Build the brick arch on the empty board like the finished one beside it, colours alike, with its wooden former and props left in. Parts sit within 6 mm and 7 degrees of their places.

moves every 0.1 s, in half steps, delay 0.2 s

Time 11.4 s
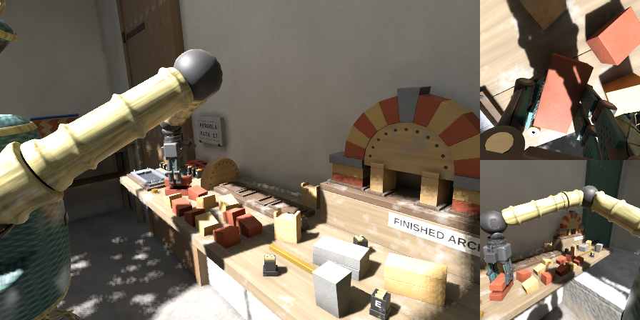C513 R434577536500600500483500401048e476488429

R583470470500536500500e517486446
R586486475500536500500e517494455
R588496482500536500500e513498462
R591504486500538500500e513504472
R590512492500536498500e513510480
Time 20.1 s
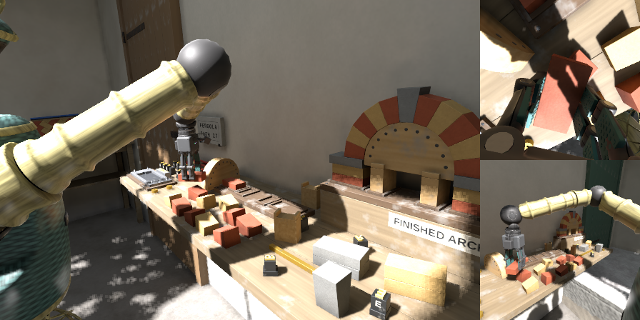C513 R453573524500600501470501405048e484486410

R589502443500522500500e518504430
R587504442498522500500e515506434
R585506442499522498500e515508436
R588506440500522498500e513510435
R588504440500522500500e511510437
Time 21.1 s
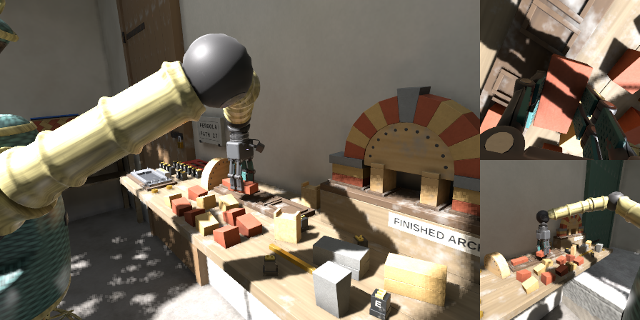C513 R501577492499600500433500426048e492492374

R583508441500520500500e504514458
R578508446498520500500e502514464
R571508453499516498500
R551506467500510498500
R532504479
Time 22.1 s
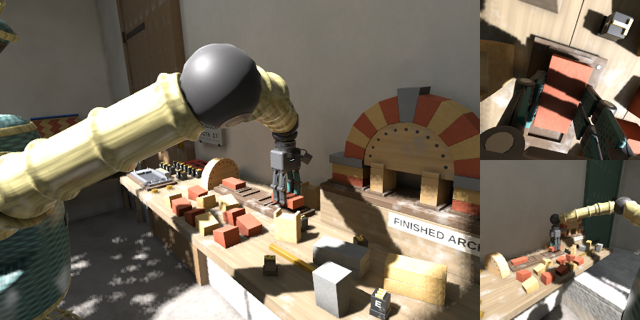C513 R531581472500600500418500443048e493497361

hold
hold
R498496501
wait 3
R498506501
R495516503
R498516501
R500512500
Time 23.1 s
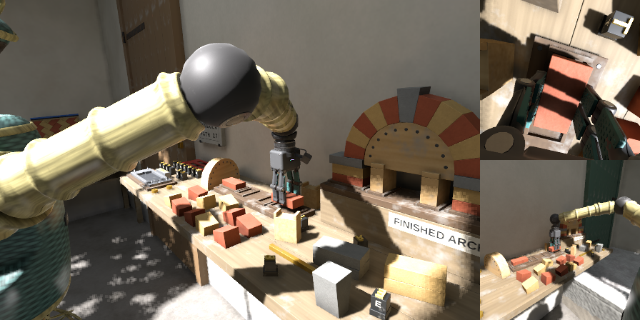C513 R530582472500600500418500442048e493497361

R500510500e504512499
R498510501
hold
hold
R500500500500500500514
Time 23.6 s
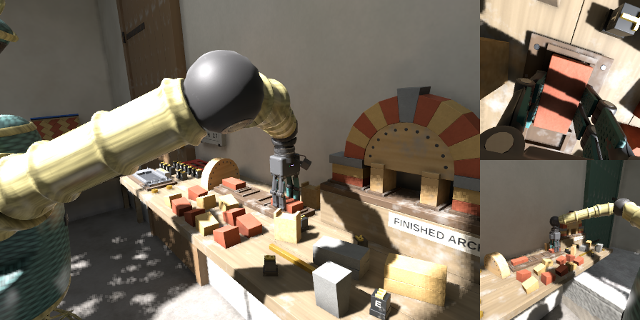C513 R530586472500600500418500443048e494499361

R500500500
hold
hold
R498496500
R499480496
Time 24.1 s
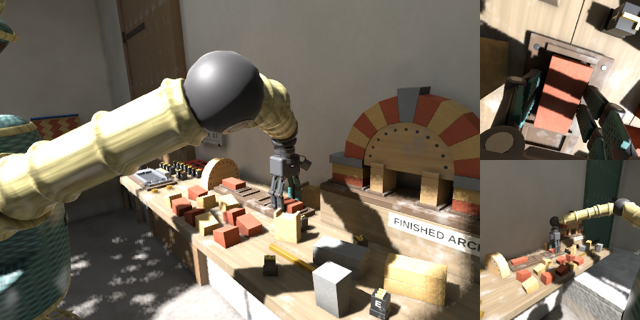C513 R530586472500600500418500443062e494499361

R503464486500500500510
R508452459500498500500
R514452429500496500500e485490431
R522460406500492500500e485500416
R525472399500488502500e483506414
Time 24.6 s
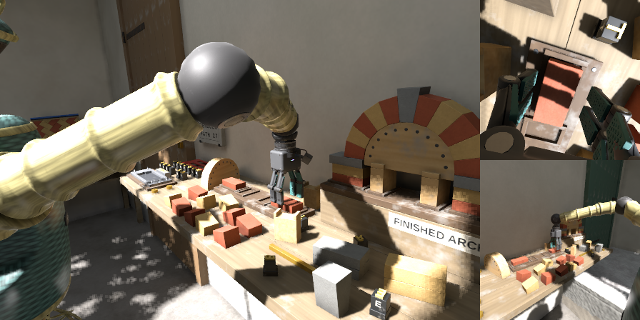C513 R531578466500600500419500442072e491496352

R530478396498488501500e481510415
R534484397498488500500e480514419
R536488399500488500500e479518423
R538492398498488500500e479520430
R544494399498486500500e480520436
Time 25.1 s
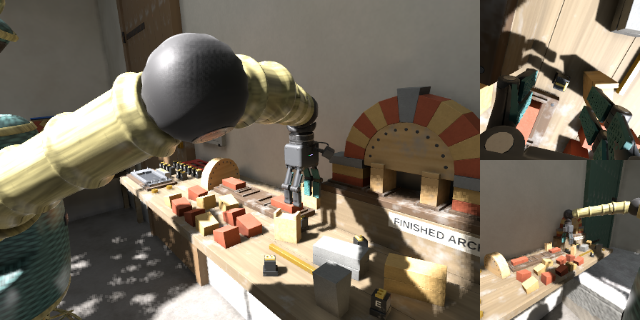C513 R540571438500600501426501433072e486499329

R546494400498486500500e479520440
R547496402500488500500e482522446
R551498403500488500500e482522453
R555500406498488500500e484520461
R556502408498488500500e489520469
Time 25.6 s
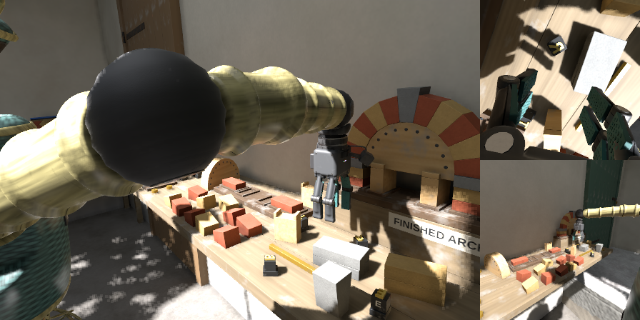C513 R552570411500600501434500425072e480505313

R560502411498488500500e491518475
R562504412498490500500e492518480
R560508418
R556508429499498498500
R539508447
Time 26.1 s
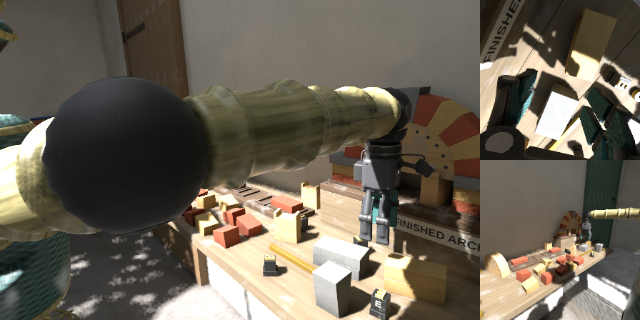C513 R568571385499600500443500418072e478511306

R523506464
R510504484
hold
hold
hold
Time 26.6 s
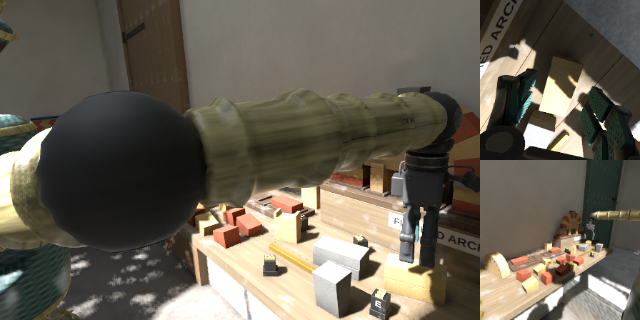C513 R576573374500600500443500418072e478512305

R495512503500500500494
R492528506
R493538504e501518494
R495536503e501518494
R498528501e502510499
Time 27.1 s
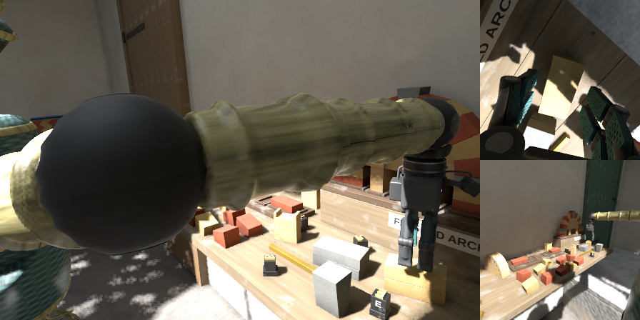C513 R575578375500600500443500418066e478514305

R500516502e502506500
R498508501
hold
hold
R500498502500500500470
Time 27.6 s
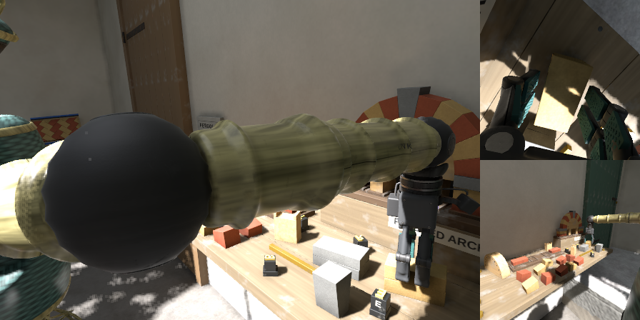C513 R575583375500600500443500418066e478515304

hold
hold
hold
hold
hold
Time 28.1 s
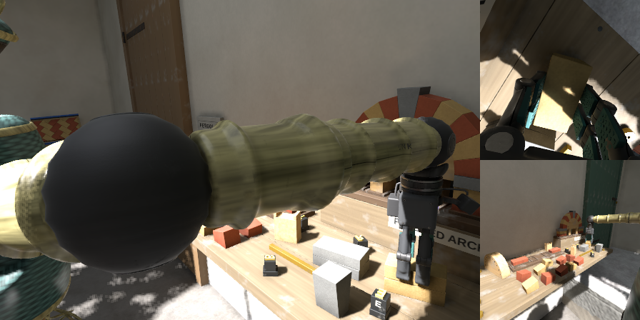C513 R575583375500600500443500418048e478515305

R496484507
R492468517
R480456543500502500500
R467456570500504500500
R459462589498506500500e510478527
R455472596500510500500
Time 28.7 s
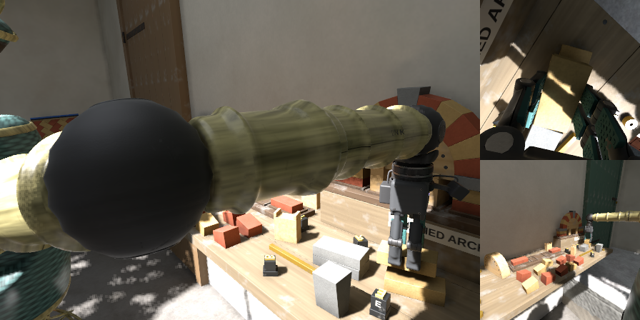C513 R571576384500600500442500419048e479511307

R455478598500512500500
R455482596500512500500e515478541
R453486598502510500500
R450488599502510500500
R453490598500510500500e517478551
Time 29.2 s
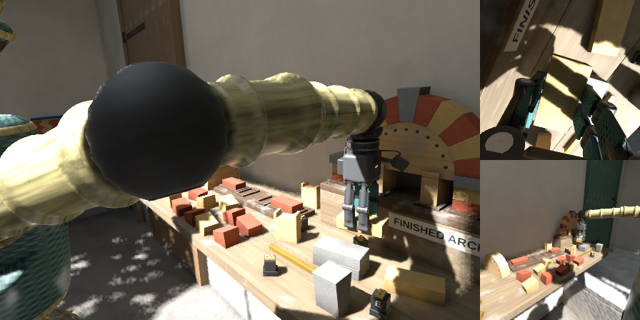C513 R559571410500600500434500425048e483505318

R453492598500510500500e516480553
R450494599502512500500e516478557
R451496597502512500500e515480559
R451498597500510500500e516482563
R450500599500510500500e515482567
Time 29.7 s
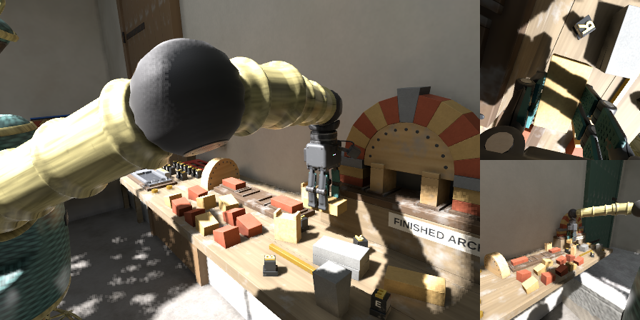C513 R546570437500600500426500432048e487499333

R450502599502510500500e512482571
R453504596502510500500e510484570
R459506589500510500500e510488570
R465510580500510500500e509492566
R476512560
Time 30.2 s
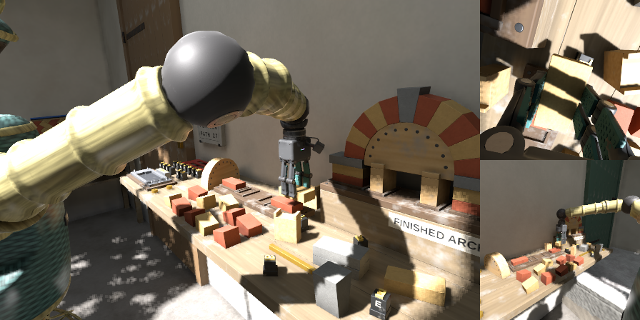C513 R533571463500600499420500440048e491494353

R487508538502502500500
R496502518
hold
hold
hold
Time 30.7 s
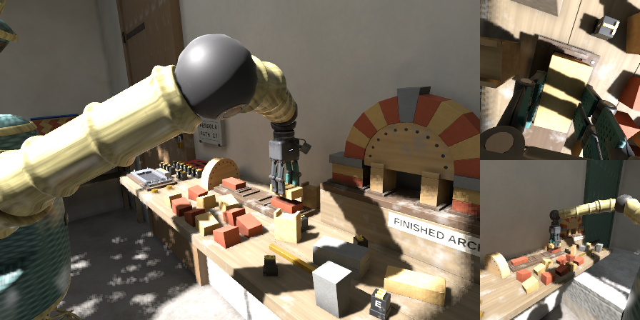C513 R530574472500600500418500442048e492494361

R500510500
R500522500
R500524500498500500500
R500516500498500500514
R498508501
hold
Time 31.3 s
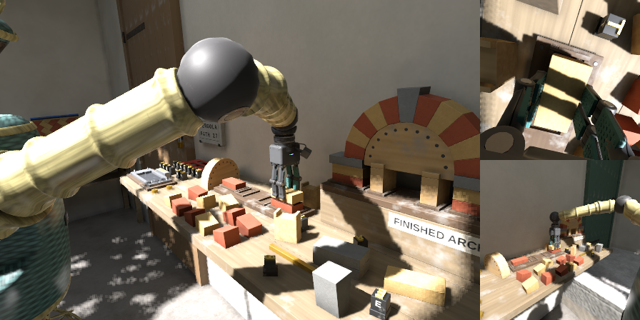C513 R530578472500600499418500442048e492495362

hold
hold
hold
R501482496
R503468486500500500510e494494480
R508462457500498498500e492496455
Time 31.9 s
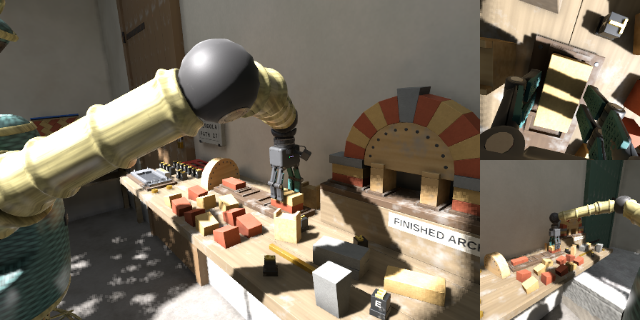C513 R530579472500600499418499442062e492495361

R517468428500496500500e487496431
R526478407500494500500e486502419
R531488401500490500500e485512414
R534494399500488500500e484516418
R536498398500490500500e483520422
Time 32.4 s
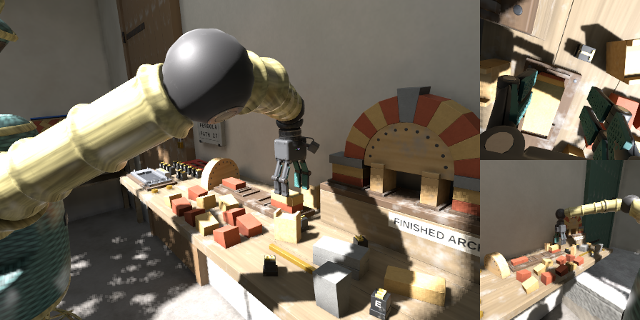C513 R535571455501600500421500439072e489495343

R538502400498490501500e484522428
R542506399498490501500e483524432
R545506404500490500500e483524439
R545508404500490500500e483524443
R546508406498488500500e483524449
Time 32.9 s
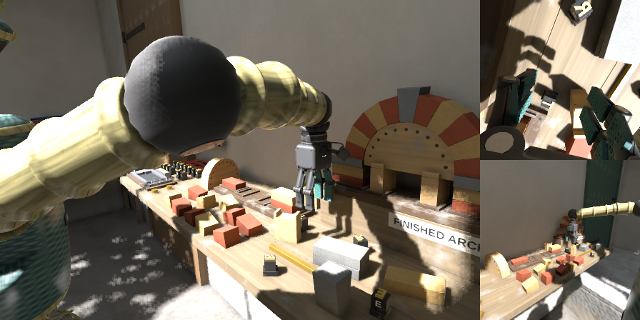C513 R546571427500600500427500431072e484502323

R548510407498488500500e484524453
R551512405498490500500e485524458
R553512405498490500500e486524462
R554514410499490498500e489522469
R553514412500490498500e490520473
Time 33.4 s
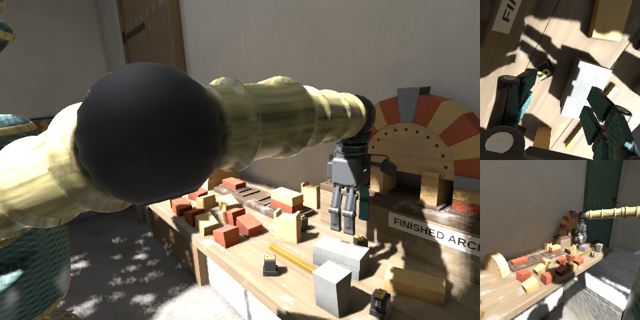C513 R559574401500600500435500424072e480509310

R550516417500490500500e494520480
R546516426498492500500e497518487
R535514447499494498500
R520510466499496498500
R508502483
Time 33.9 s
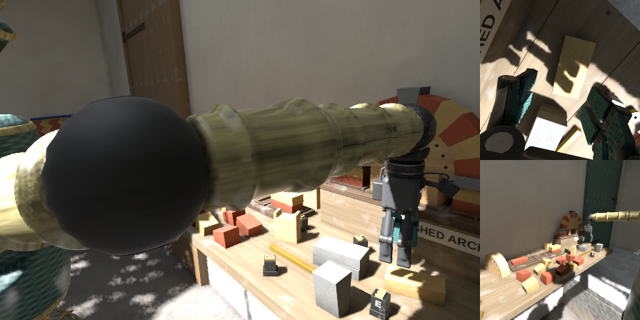C513 R573579378499600500442500419072e478514305

hold
hold
R499498504500500500500
hold
R500502502500500500489
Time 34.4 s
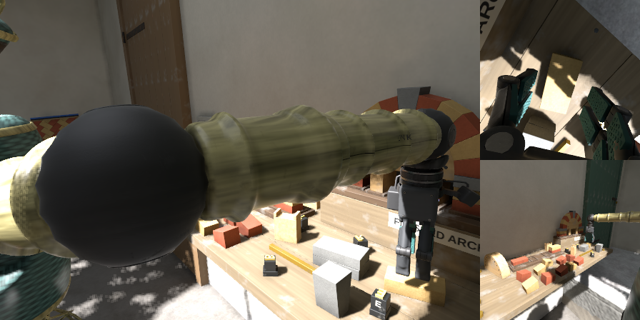C513 R575580375500600500443500418072e478514305

R500516502500496500500
R500530502500494500500
R500538502500494500500
R498538501
R498528501
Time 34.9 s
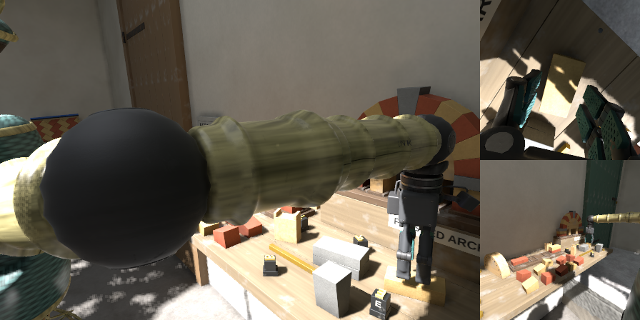C513 R575584375500600500446500416061e479515305

R500516500
R500508500
hold
hold
R498498501500500500475
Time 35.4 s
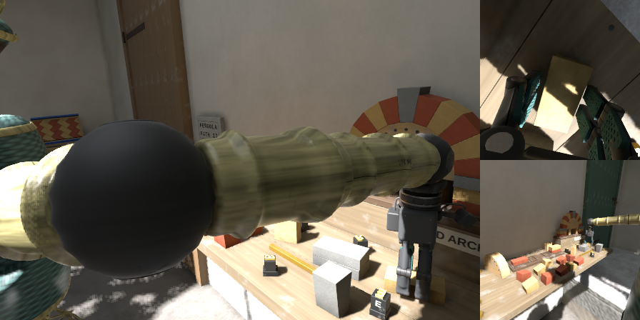C513 R575590375500600500446500416061e479517305

hold
hold
hold
hold
hold
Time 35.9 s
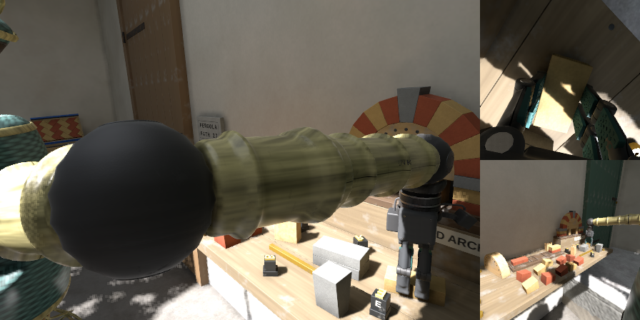C513 R575590375500600500446500416048e479517305

R500480502e499500498
R499458504e497494497
R492442517
R484436535
R475442564498502500500
R464452586498504500500e510474529
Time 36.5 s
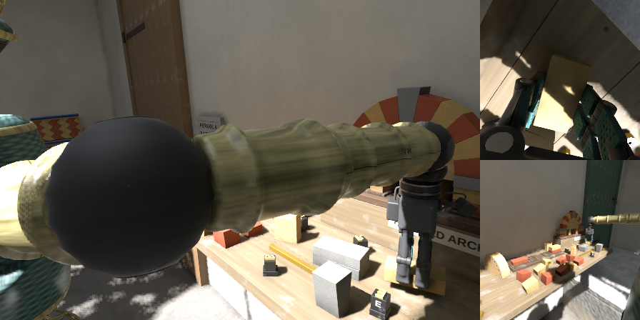C513 R574582377500600500446500416048e479513306

R459464595500506500500
R457472597502506500500
R455478594502506500500e515476541
R453482596500508502500e515480542
R453484598500508500500e516478547
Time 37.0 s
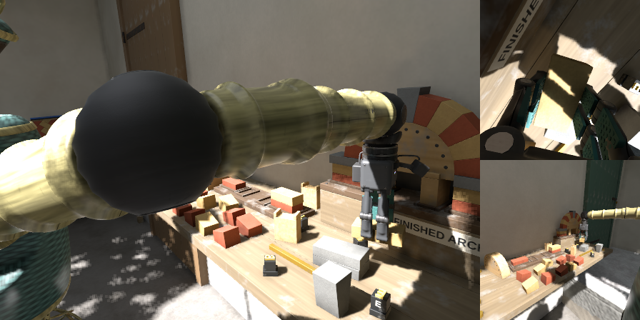C513 R565572401500600500443500418048e482506315

R453486598500508500500e515476549
R451486597502508500500e515478551
R451490597502506500500e514478553
R449492595500506500500e514478557
R449494597500506500500e513478560
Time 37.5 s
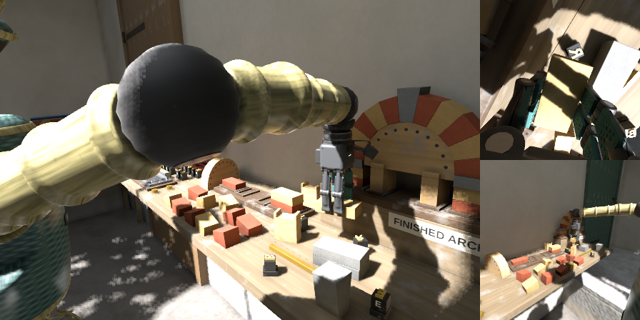C513 R552569427500600500436500423048e486500329

R447496595502508500500e513482560
R447494595502508500500e512480564
R448496593500508500500e509480566
R445496596500506500500e508482570
R445498596500506500500e508484572
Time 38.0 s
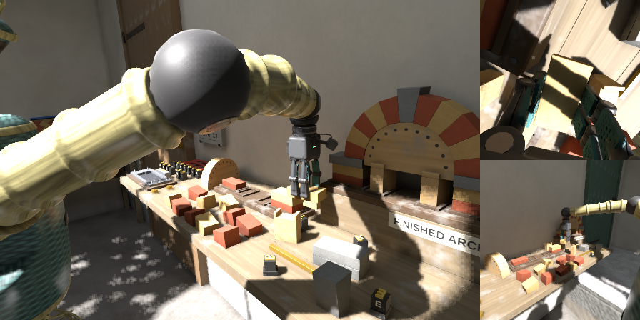C513 R538568453500600500431500427048e489494347

R445498594502508500500e506484573
R444500592502508500500e502484572
R444500592500506500500e501486576
R444502592500506500500e498488580
R442504591502508500500e496490579
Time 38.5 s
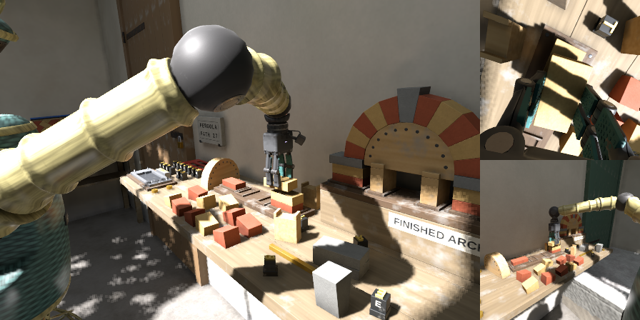C513 R523568479500600500427500432048e491490367

R442504591502508500500e494492579
R442502589500506500500e493492583
R442504591500506500500e489494584
R440506591500508500500e487496583
R440508589502508500500e483498582
